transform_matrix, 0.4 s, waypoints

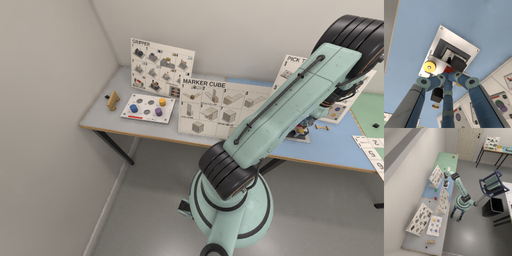R -309 -501 86, 1 0 -100, 28 -96 0, 0, tips 0 -6 147, 6 4 147, -7 4 147. Base. Head -63 57. Camera 6 149 708, 25 -48 -84, -89 -46 0
matrix: 0.960 0.281 0.006 -0.309 0.281 -0.960 -0.001 -0.501 0.005 0.003 -1.000 0.086; gripper: 0.000; thumb: 0.000 -0.006 0.147; index: 0.006 0.004 0.147; middle: -0.007 0.004 0.147
base: 0.000 0.000 0.000
head: -1.098 1.000

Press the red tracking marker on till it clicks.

matrix: 0.957 0.289 -0.001 -0.310 0.289 -0.957 -0.001 -0.500 -0.001 0.001 -1.000 0.082; gripper: 0.013; thumb: 0.000 0.011 0.137; index: -0.015 -0.009 0.132; middle: 0.013 -0.008 0.132
head: -1.096 1.000
